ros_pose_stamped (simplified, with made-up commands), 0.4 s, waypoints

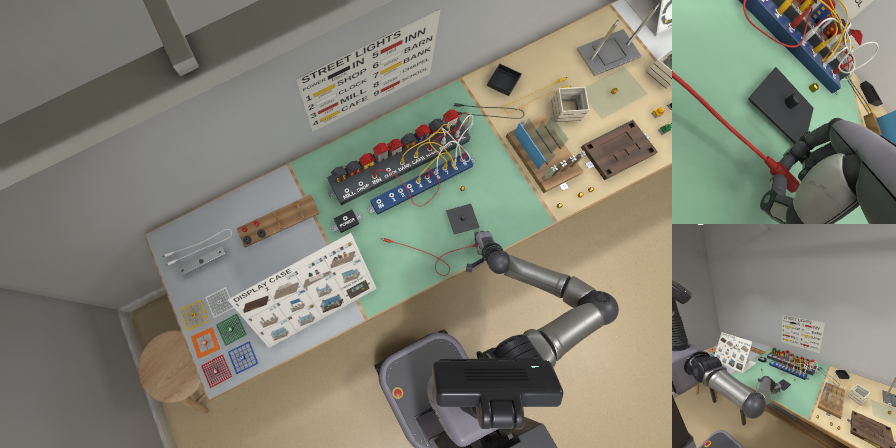R 409 -329 18, 0 2 -100, 94 -34 0, 0, tips 15 30 89, 16 47 91, 5 38 53, -9 36 47. Base. Camera 221 141 1687, 28 -4 -96, -45 -89 -9
pose: {position: {x: 0.4089, y: -0.3286, z: 0.0180}, orientation: {x: -0.820, y: -0.573, z: -0.007, w: 0.007}}
gripper: {position: 0.0000}
thumb: {thumb_x: 0.0146, thumb_y: 0.0301, thumb_z: 0.0886}
index: {index_x: 0.0156, index_y: 0.0471, index_z: 0.0909}
middle: {middle_x: 0.0054, middle_y: 0.0378, middle_z: 0.0528}
ring: {ring_x: -0.0086, ring_y: 0.0364, ring_z: 0.0471}
base: {forward: 0.0000, left: 0.0000, turn_left: 0.000}

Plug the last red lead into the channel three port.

pose: {position: {x: 0.4070, y: -0.3300, z: -0.0014}, orientation: {x: -0.882, y: -0.471, z: 0.001, w: 0.001}}
thumb: {thumb_x: 0.0181, thumb_y: 0.0480, thumb_z: 0.0783}
index: {index_x: 0.0200, index_y: 0.0290, index_z: 0.0769}
base: {forward: 0.0000, left: 0.0002, turn_left: 0.000}
